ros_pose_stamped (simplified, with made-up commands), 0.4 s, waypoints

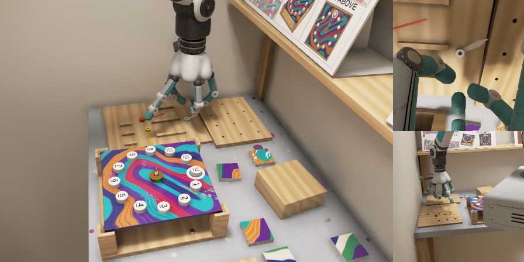R 613 -257 63, -1 0 -100, -23 -97 0, 22, tips 0 -19 133, 111 -36 131, 11 15 133, -11 15 133, -113 -37 129. Base. Camera -54 -497 510, 77 25 -59, 35 -94 5
pose: {position: {x: 0.6126, y: -0.2569, z: 0.0628}, orientation: {x: -0.993, y: 0.114, z: 0.003, w: 0.000}}
gripper: {position: 0.0219}
thumb: {thumb_x: 0.0000, thumb_y: -0.0190, thumb_z: 0.1329}
index: {index_x: 0.1112, index_y: -0.0358, index_z: 0.1308}
middle: {middle_x: 0.0112, middle_y: 0.0152, middle_z: 0.1327}
ring: {ring_x: -0.0110, ring_y: 0.0154, ring_z: 0.1328}
little: {little_x: -0.1128, little_y: -0.0368, little_z: 0.1290}
base: {forward: 0.0000, left: 0.0000, turn_left: 0.000}

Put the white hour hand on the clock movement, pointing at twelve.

pose: {position: {x: 0.6165, y: -0.2542, z: 0.0629}, orientation: {x: -0.959, y: 0.285, z: 0.001, w: -0.002}}
gripper: {position: 0.0221}
index: {index_x: 0.1140, index_y: -0.0366, index_z: 0.1279}
middle: {middle_x: 0.0116, middle_y: 0.0151, middle_z: 0.1330}
ring: {ring_x: -0.0113, ring_y: 0.0156, ring_z: 0.1331}
little: {little_x: -0.1133, little_y: -0.0369, little_z: 0.1286}
